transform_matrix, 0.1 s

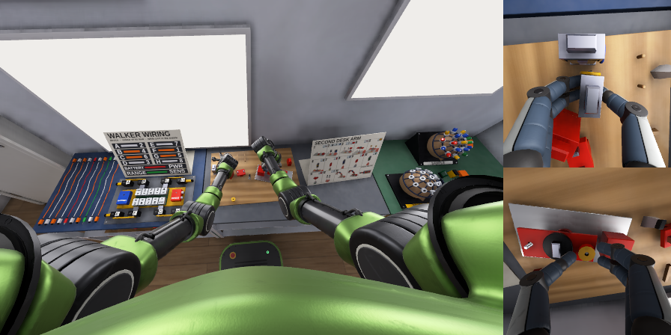R 580 -159 813, -1 2 -100, 11 99 2, 30, tips 0 -25 145, 12 22 146, -12 23 146. L 625 137 763, 6 34 -94, 98 -18 0, 13, tips 0 16 145, 12 -14 146, -12 -14 145. Base. Camera 101 -5 1703, 49 -4 -87, -8 -100 0
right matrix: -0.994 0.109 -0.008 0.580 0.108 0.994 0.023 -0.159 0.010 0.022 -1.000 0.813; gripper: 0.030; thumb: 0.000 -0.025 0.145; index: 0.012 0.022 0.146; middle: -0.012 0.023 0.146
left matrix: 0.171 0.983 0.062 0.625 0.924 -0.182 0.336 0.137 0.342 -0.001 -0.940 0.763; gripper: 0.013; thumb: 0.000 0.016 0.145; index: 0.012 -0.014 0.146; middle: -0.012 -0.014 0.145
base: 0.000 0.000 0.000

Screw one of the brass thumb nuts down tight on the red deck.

right matrix: -0.859 -0.512 -0.002 0.580 -0.512 0.859 0.009 -0.160 -0.003 0.009 -1.000 0.814; index: 0.012 0.023 0.146; middle: -0.012 0.022 0.146
left matrix: 0.171 0.983 0.062 0.625 0.924 -0.182 0.337 0.137 0.342 0.000 -0.940 0.764; gripper: 0.000; thumb: 0.000 -0.014 0.129; index: 0.012 0.012 0.133; middle: -0.012 0.012 0.131
